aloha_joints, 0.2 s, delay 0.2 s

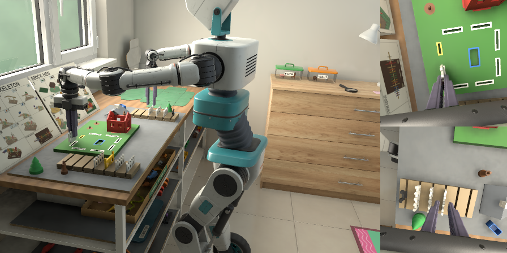R joints 87 44 -95 86 -92 83 -60, 521 -257 91, 0 0 -100, 98 21 0, 24. L joints 79 29 -83 53 81 -86 -52, 607 274 70, 0 0 -100, -97 -25 0, 5. Torso joints 339. Base. Camera -381 1393 641, 35 -87 -34, -92 -39 5
[1.384, 0.513, -1.446, 0.930, 1.422, -1.499, -0.906, 0.04, 1.517, 0.762, -1.659, 1.494, -1.602, 1.445, -1.042, 0.19, 0.339, 0.000, 0.000, 0.000]

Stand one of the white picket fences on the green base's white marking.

[1.358, 0.505, -1.447, 0.914, 1.412, -1.472, -0.912, 0.00, 1.474, 0.747, -1.703, 1.467, -1.624, 1.370, -1.047, 0.19, 0.338, 0.000, 0.000, 0.000]
